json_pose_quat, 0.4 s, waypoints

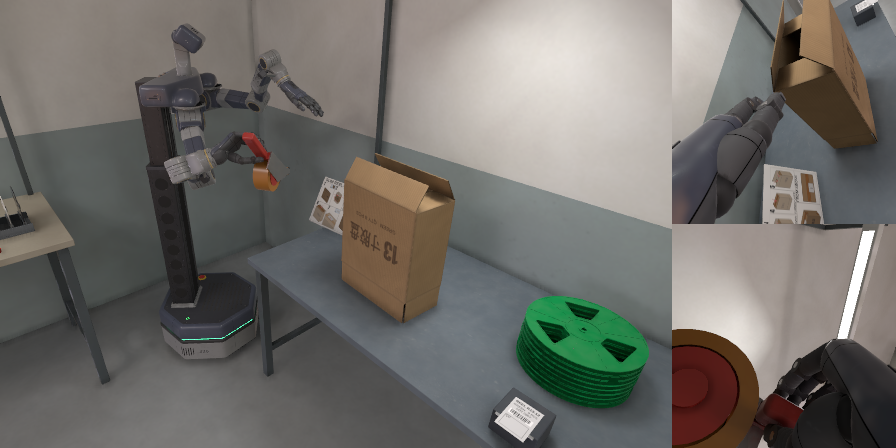R 400 -704 602, 96 -21 -17, 27 68 69, 16, tips 15 30 124, 21 61 125, 4 61 125, -13 60 122, -28 60 109. L 502 -254 601, 3 -2 -100, -87 50 -3, 30, tips 55 -104 74, 26 -143 96, 4 -154 102, -18 -145 97, -40 -122 85. Base. Camera 515 -1909 996, 8 88 -46, 100 -8 2
{"right": {"position": [0.400, -0.704, 0.602], "rotation": [0.621, 0.362, 0.672, 0.176], "gripper": 0.016, "thumb": [0.015, 0.030, 0.124], "index": [0.021, 0.061, 0.125], "middle": [0.004, 0.061, 0.125], "ring": [-0.013, 0.060, 0.122], "little": [-0.028, 0.060, 0.109]}, "left": {"position": [0.502, -0.254, 0.601], "rotation": [0.007, -0.500, 0.866, -0.015], "gripper": 0.030, "thumb": [0.055, -0.104, 0.074], "index": [0.026, -0.143, 0.096], "middle": [0.004, -0.154, 0.102], "ring": [-0.018, -0.145, 0.097], "little": [-0.040, -0.122, 0.085]}, "base": [0.000, 0.000, 0.000]}

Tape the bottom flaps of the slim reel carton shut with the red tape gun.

{"right": {"position": [0.399, -0.705, 0.602], "rotation": [0.621, 0.363, 0.671, 0.177], "gripper": 0.002, "thumb": [0.019, 0.060, 0.112], "index": [0.020, 0.047, 0.119], "middle": [0.005, 0.056, 0.123], "ring": [-0.012, 0.053, 0.119], "little": [-0.029, 0.059, 0.109]}, "left": {"rotation": [0.007, -0.499, 0.867, -0.015], "gripper": 0.029, "thumb": [0.056, -0.104, 0.074], "index": [0.026, -0.143, 0.097], "ring": [-0.017, -0.145, 0.097], "little": [-0.040, -0.122, 0.086]}, "base": [-0.028, -0.097, 0.094]}
